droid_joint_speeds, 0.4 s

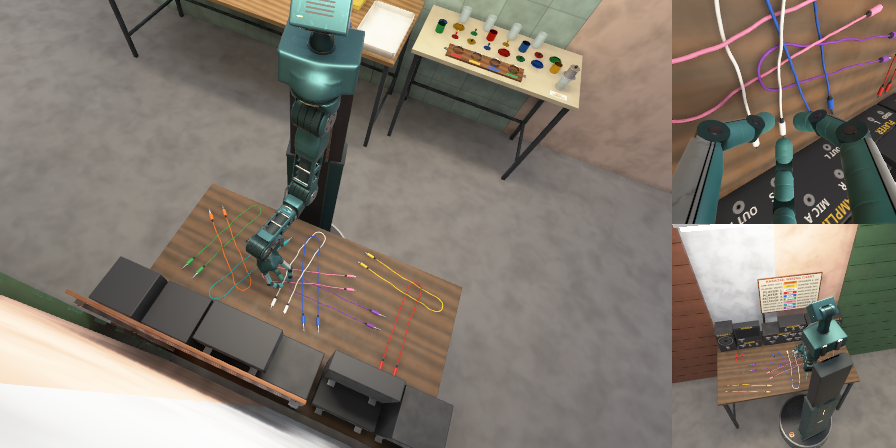R joints 23 1 96 -2 -109 -69, 381 -38 85, 29 50 -81, 65 52 55, 23, tips 0 -20 153, 17 10 152, -17 10 152. Torso joints 801. Base. Camera 804 85 1374, -48 3 -88, -14 98 11

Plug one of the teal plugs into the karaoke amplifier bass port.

[0.07, 0.12, -0.29, -0.35, -0.05, -0.76, 0.84, 0.000, 0.000, 0.000, 0.000, 0.000, 0.000, 0.000, 0.000, 0.000, 0.000, 0.000, 0.000, 0.000]
